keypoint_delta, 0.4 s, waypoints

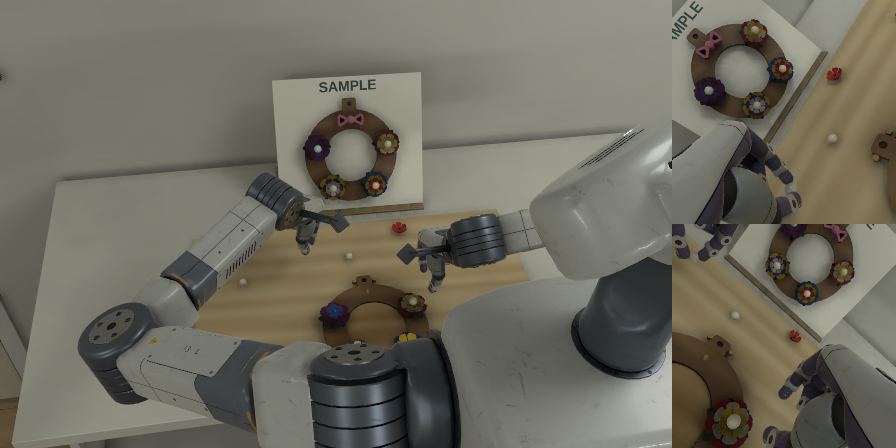R 188 925 790, -1 100 0, -23 0 97, 17, tips 14 24 125, 15 70 125, 7 43 74, -10 40 65, -22 40 58. L -26 921 859, -1 100 1, -35 1 -94, 2, tips 15 -34 124, 16 -58 125, 6 -45 66, -10 -41 59, -21 -41 54. Base. Camera 1006, 2 71 70, 100 -3 0

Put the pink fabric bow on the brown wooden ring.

R527499527489499505512499498t500500500i500500500m500500500r500500500l501499501 L536501416502500503499501495t501495498i500504499m500500500r500500500l500500500 B500500500
